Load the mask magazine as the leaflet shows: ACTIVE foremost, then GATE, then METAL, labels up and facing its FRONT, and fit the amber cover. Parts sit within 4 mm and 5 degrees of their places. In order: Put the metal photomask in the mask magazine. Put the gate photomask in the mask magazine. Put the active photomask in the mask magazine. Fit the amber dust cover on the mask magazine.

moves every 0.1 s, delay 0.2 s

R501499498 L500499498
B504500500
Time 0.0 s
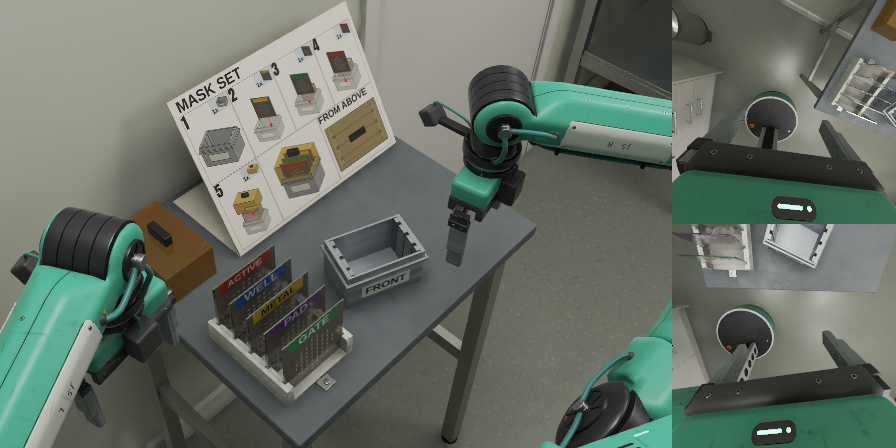C549 R547703426500600499553500585110e638663417 L445694364500600500553500585110e426656274

B516500500
B530500500
L496502502 B541500500
B546500500
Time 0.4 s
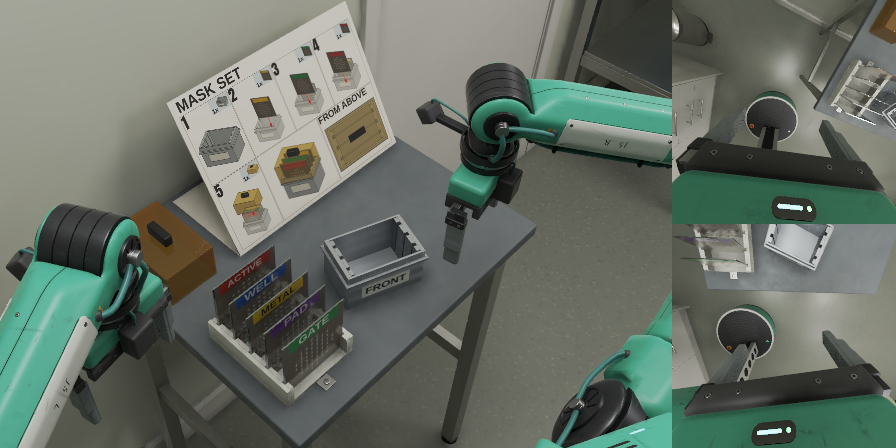C549 R544703427500600500552500585110e636663418 L443693365499600500553500585110e424656276

B545500500
B537500500
B525500499
hold
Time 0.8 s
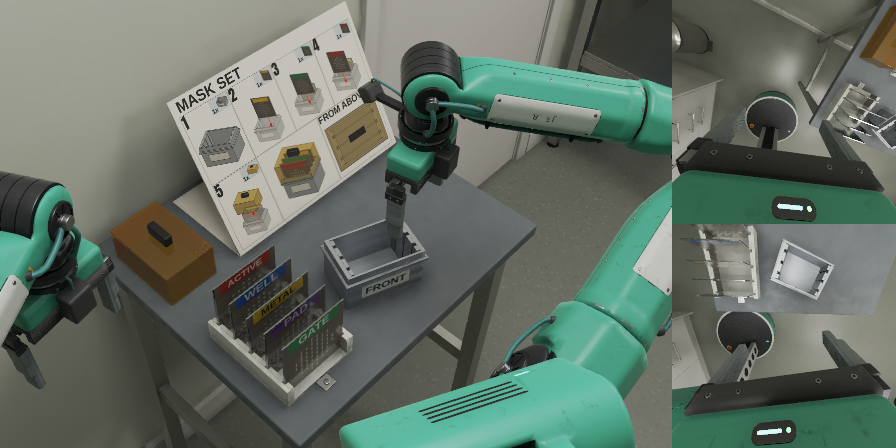C549 R526704439501600499553501585110e620663428 L425694377500600500553500585110e409657285

hold
hold
R500499499
hold
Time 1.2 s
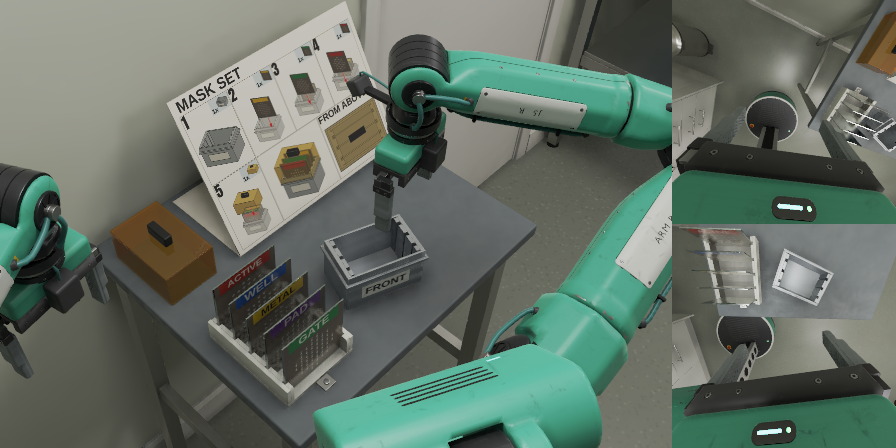C549 R524703440500600499553500585110e616664431 L423693378500600500553500585110e403656289

hold
hold
hold
hold
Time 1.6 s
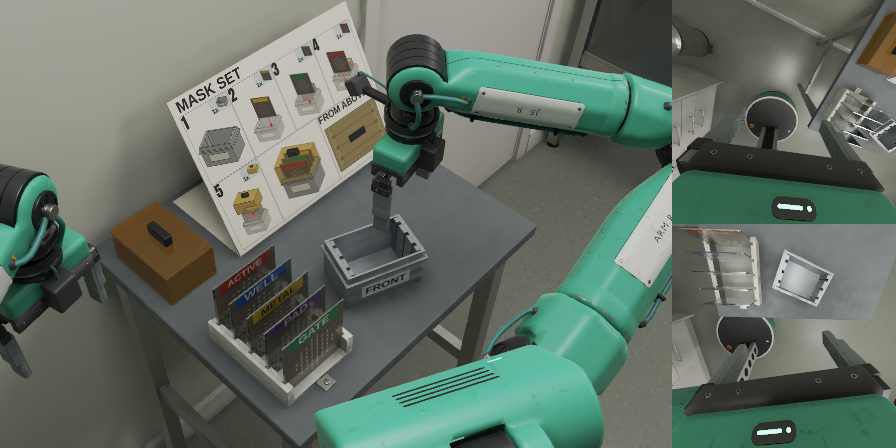C549 R523703441501600499553501585110e615663431 L422694379500600500553500585110e403657289

hold
R499500499500501500460
R497501498500504500460
R494502497500507500460
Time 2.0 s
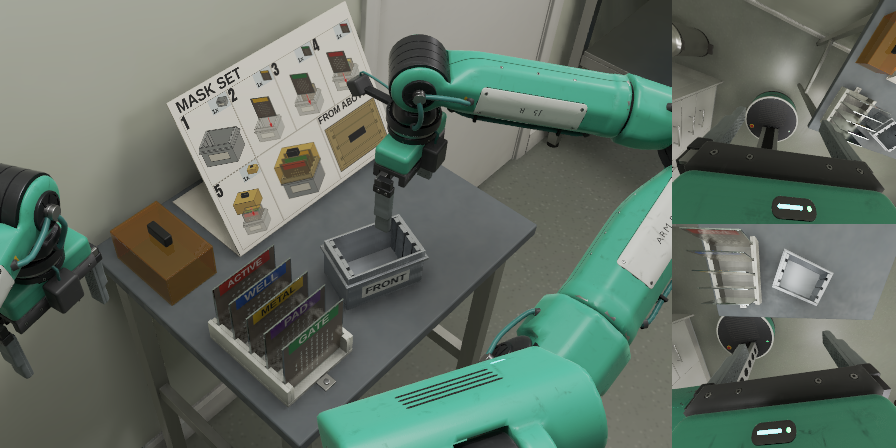C549 R524703440500600499553500585110e615663431 L422694379500600500553500585110e403656289

R490505495500512500460
R486508495500516500460
R485509494500518500478
R484509494501518501500
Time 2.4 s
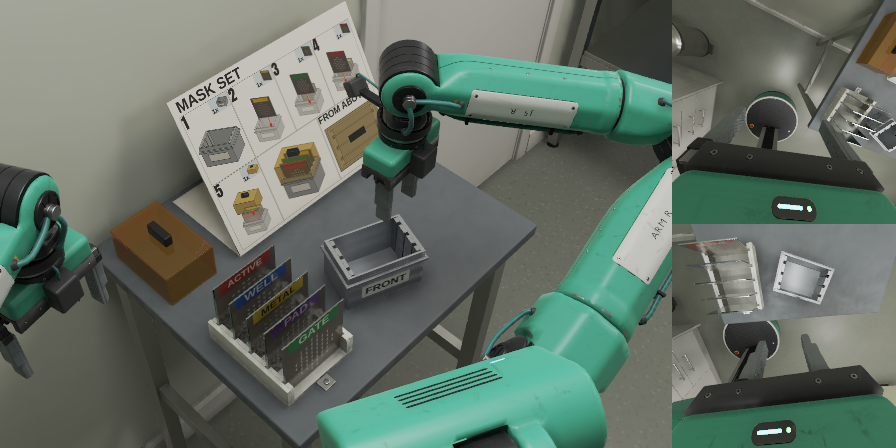C549 R520705440501600499564500577040e613661432 L422694379500600500553500585110e403656289

R484508494501519501500
R484508495500519501500
R484509495500519501500
R483509495500519500500
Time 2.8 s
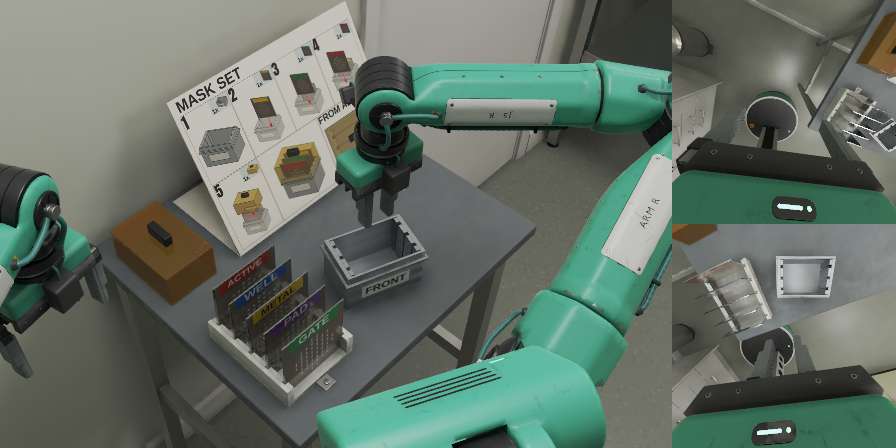C549 R513710438501600500583500556028e608655433 L422694379500600500553500585110e403656289

R484509494500519500500e479477499
R484509494500519501500
R484508494500518501500
R483508495500518501500
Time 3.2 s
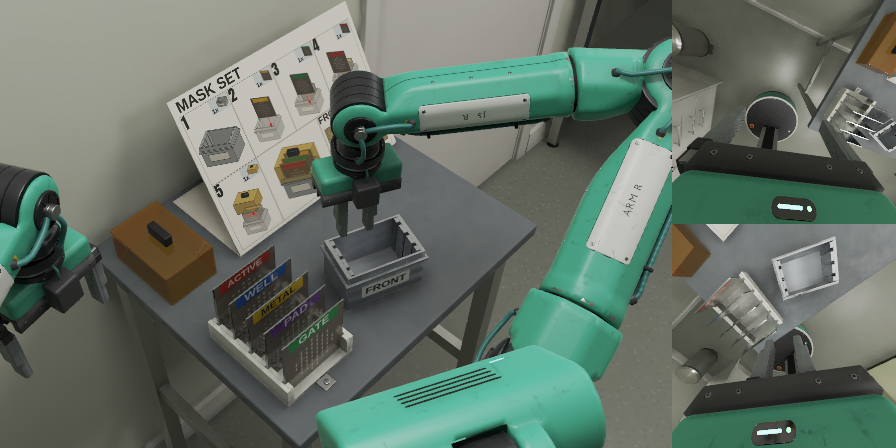C549 R506714436501600500595499531028e600646433 L422694379500600500553500585110e403656289

R483509495500519501500
R484509494500519500500
R484509494500519500500
R484509494500519501500
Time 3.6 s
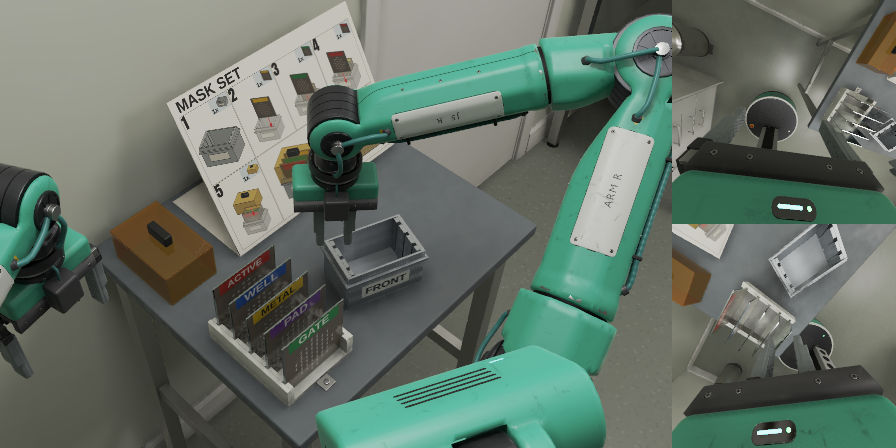C549 R499718434500600499600500503028e590638432 L422694379500600500553500585110e403656289

R484509494500519501500
R484509495501519501500
R483509495501519500500e475496504
R483508495500519500500e478502508
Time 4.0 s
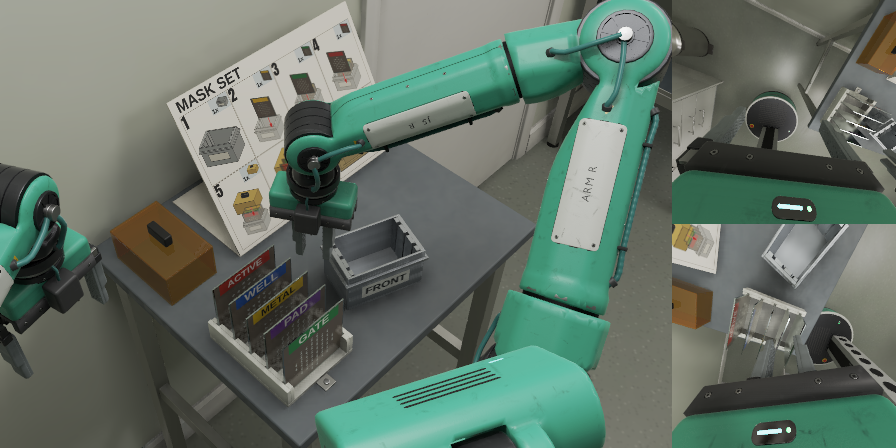C549 R492723432500600499597500475028e580632431 L422694379500600500553500585110e403656289

R484509495500519501500e481507511
R485509495500518501500e481506510
R487511495500518501500e482510511
R488513496500518500500e482508509
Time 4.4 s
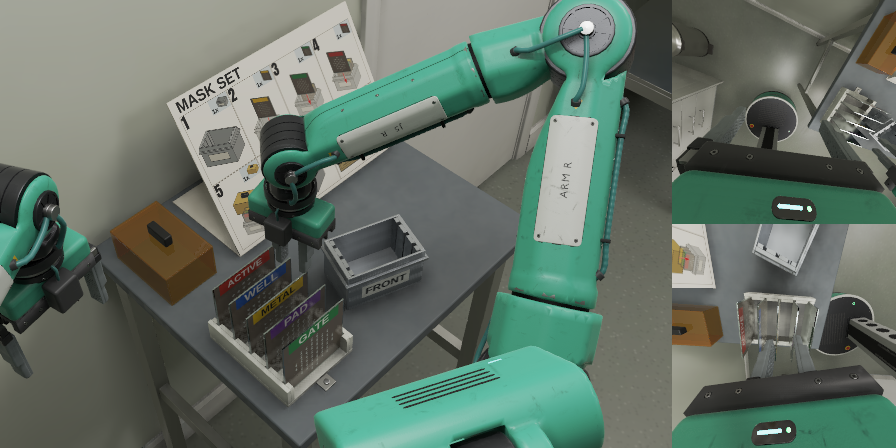C549 R485727431500600500586500449028e571631433 L422694379500600500553500585110e403656289

R490520496500513500500e479506508
R492526496500506500500e479511511
R495528497e485519515
R499526499e489518513
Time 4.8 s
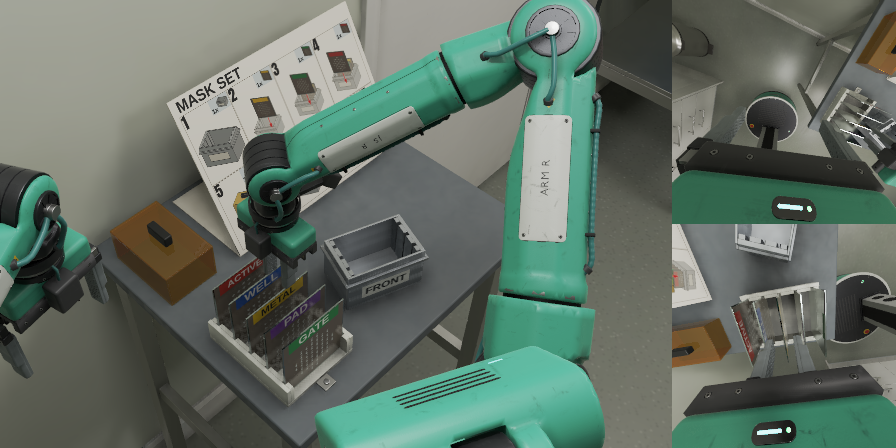C549 R480735429501600500573499432028e563634437 L422694379500600500553500585110e403656289

R501522500e490511508
R501517499501500501500e489506505
R500510498
hold
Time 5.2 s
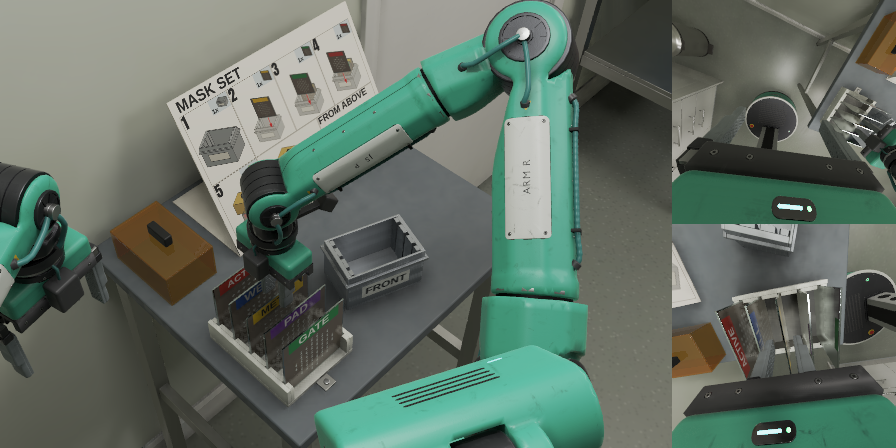C549 R479746429501600500573499431028e558640442 L422694379500600500553500585110e403656289

hold
hold
hold
hold
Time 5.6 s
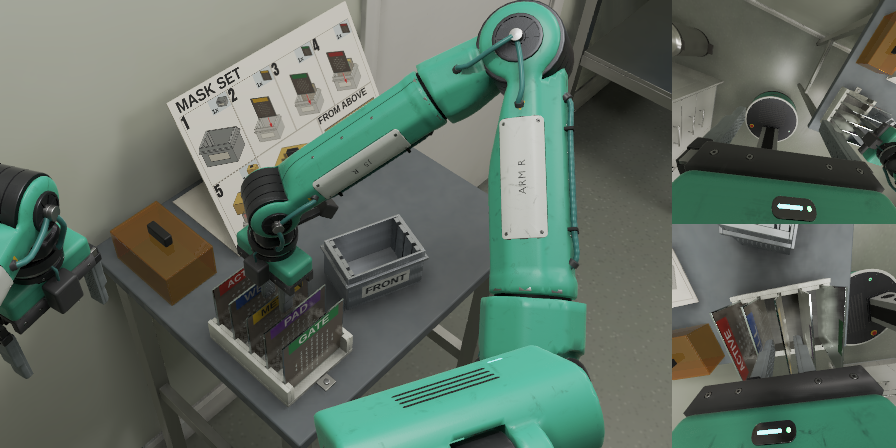C549 R479748429500600500573500431028e557641442 L422694379500600500553500585110e403656289

hold
hold
hold
R500498498
R500498497
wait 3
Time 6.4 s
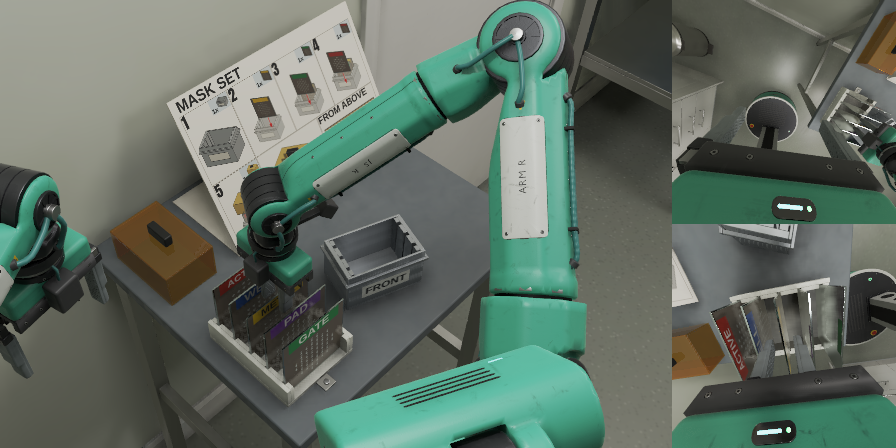C549 R479748429500600500573500431028e557641442 L422694379500600500553500585110e403656289

R501501500500500500492
R502504500500500500472
R501503500
hold
hold
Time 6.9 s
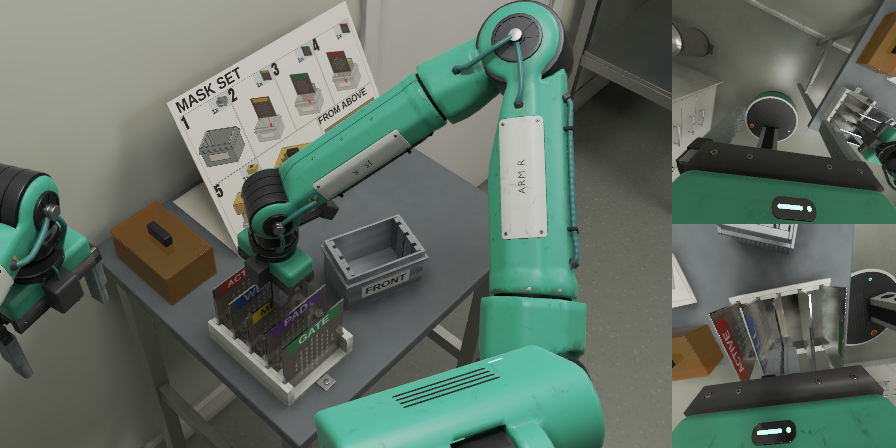C549 R479748429500600500573500431002e556641442 L422694379500600500553500585110e403656289

R501499499
R501491499
R501479499
R500466498
R501457498
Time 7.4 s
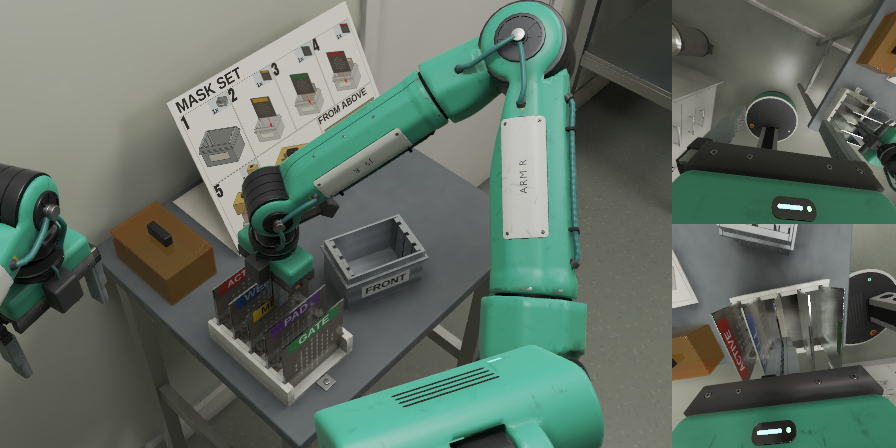C549 R480746429500600500573500431002e557641442 L422694379500600500553500585110e403656289

R502451499501503499500
R503448501501506498500
R508448507501508498500
R515451515501509498500
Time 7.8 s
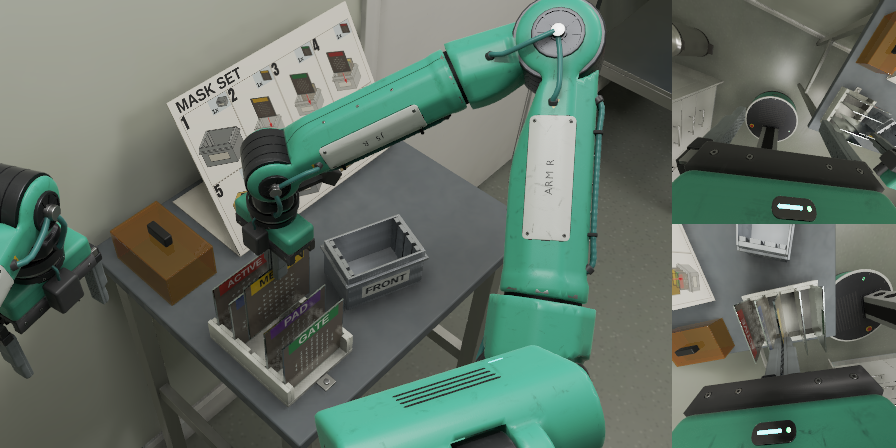C549 R480728430501600501571500429002e564636439 L422694379500600500553500585110e403656289

R524462525501510498500
R531474534502510498500
R535486539502508497500
R536494540502507497500
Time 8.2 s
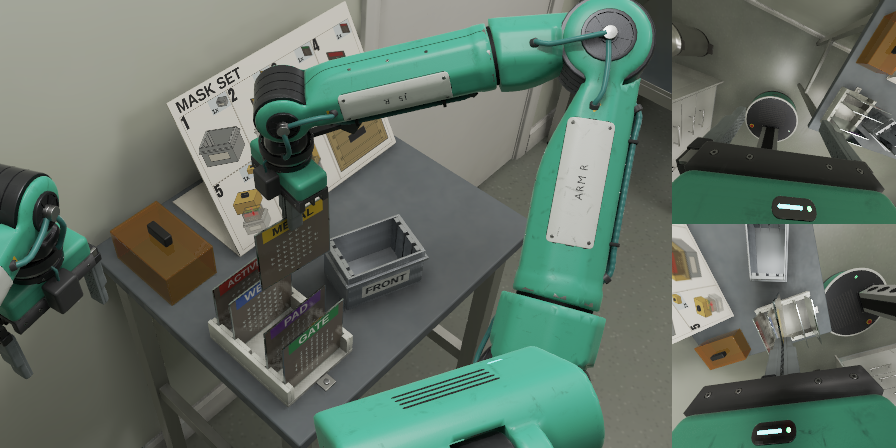C549 R487710438503600502560499420002e575633434 L422694379500600500553500585110e403656289

R536499541502508498500
R536500541502508498500
R536500540501507498500
R533502536501506498500
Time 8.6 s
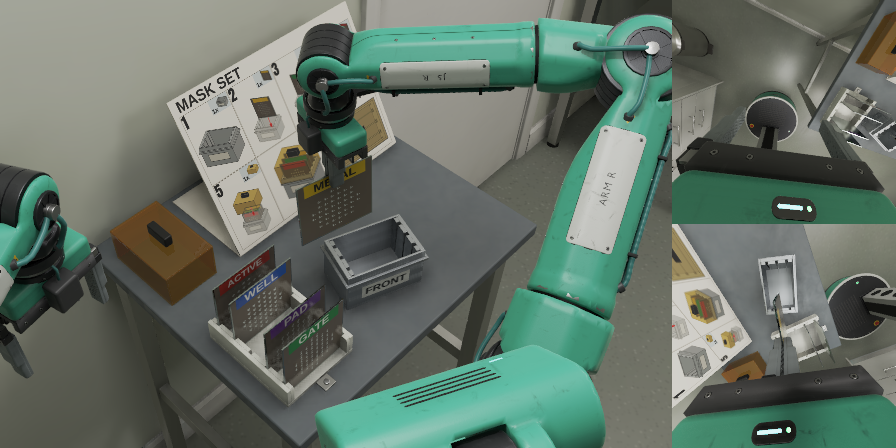C549 R502708456506600503551500414002e589640434 L422694379500600500553500585110e403656289

R522513525502504498500
R511523513
R504526504501501499500
R501521500
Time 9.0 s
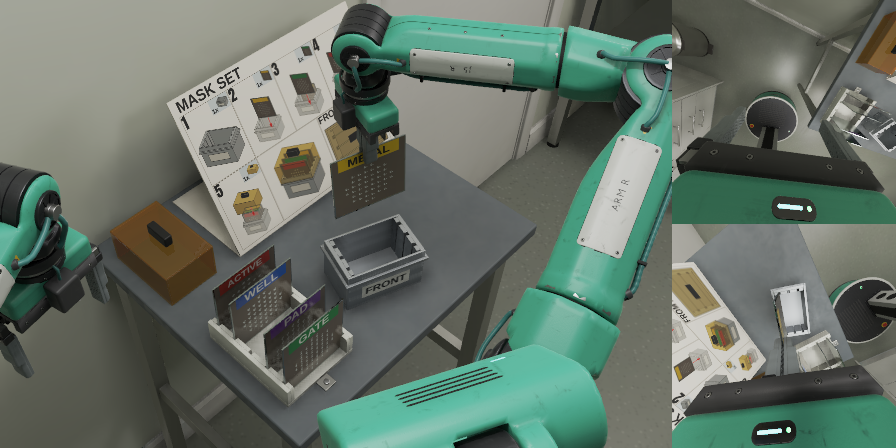C549 R513711469508600504544500410002e597647435 L423694379500600500553500585110e403656289

R501511498
hold
hold
hold
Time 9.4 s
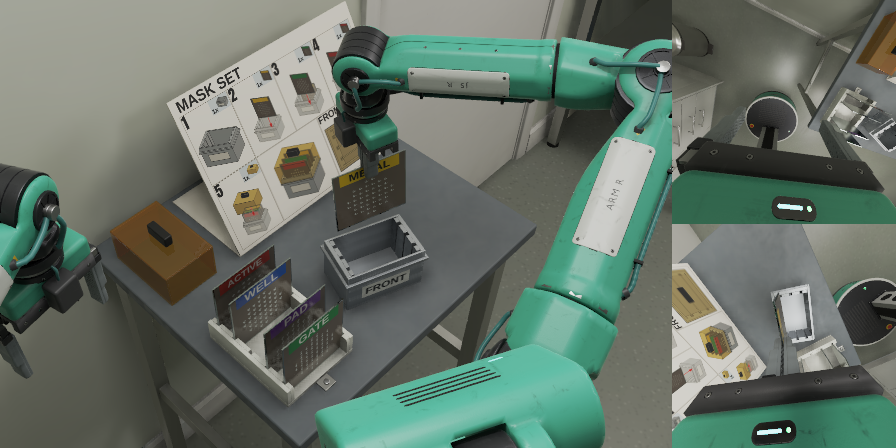C549 R514719470509599504544500410002e597651437 L422694379500600500553500585110e403656289

hold
R500499499
hold
hold
hold
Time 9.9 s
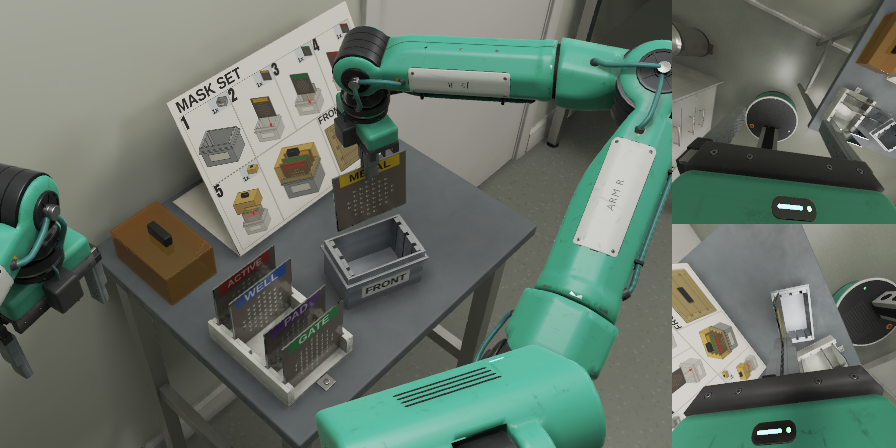C549 R514719470509599504544500410002e597651437 L422694379500600500553500585110e403656289

R500505498
R500511498
R500514499500499501500
R500513499
R501512498500500500500
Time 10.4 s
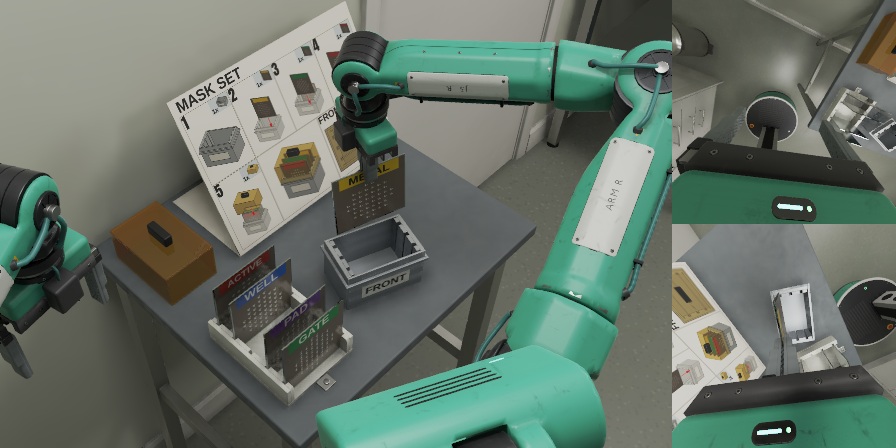C549 R514722470509599504544500410002e597652438 L422694379500600500553500585110e403656289

R500511498
R499510498
R499508498
R498506497
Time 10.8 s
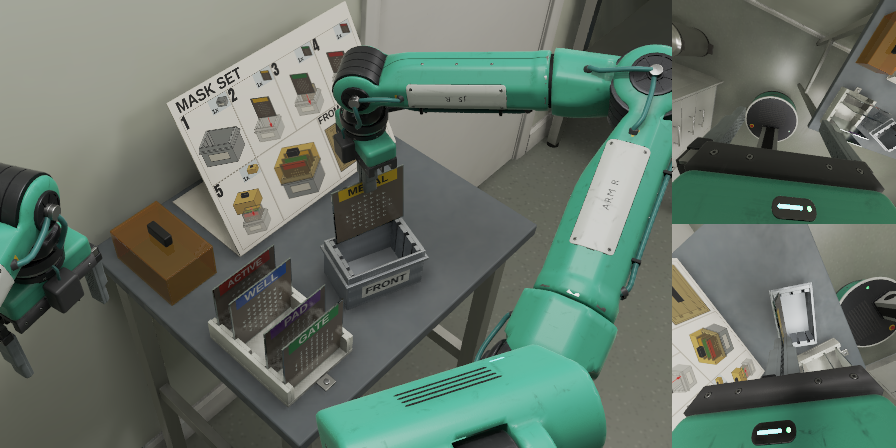C549 R513727470509600504544500410002e597654439 L422694379500600500553500585110e403656289

R497505497
R498506497
R501509498500500501500
R504515500498500504500
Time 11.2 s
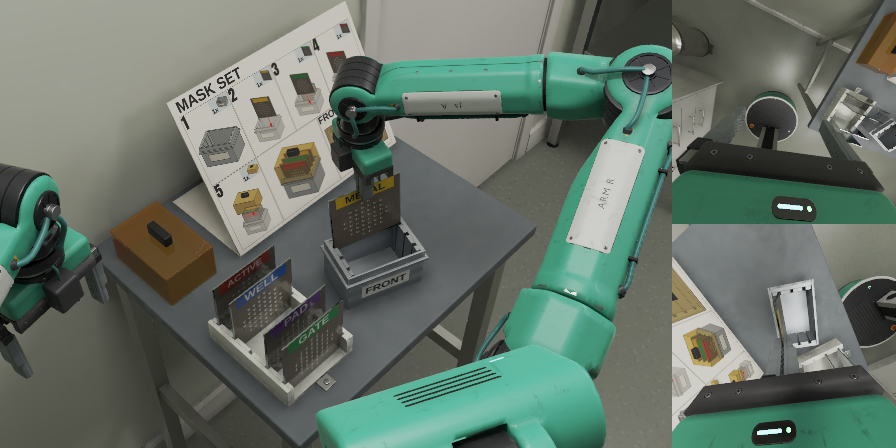C549 R512731469509600504544500410002e595655440 L422694379500600500553500585110e403656289

R506521502497500507500
R506526502497500507500
R505528502497500506500
R504523500
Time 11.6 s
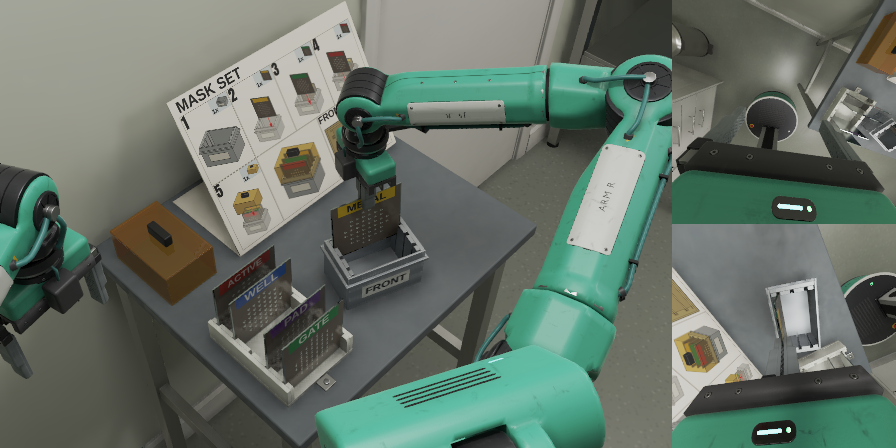C549 R514738470504600502544500410002e599661441 L422694379500600500553500585110e403656289

R502516499
R501508499
R501504499
hold
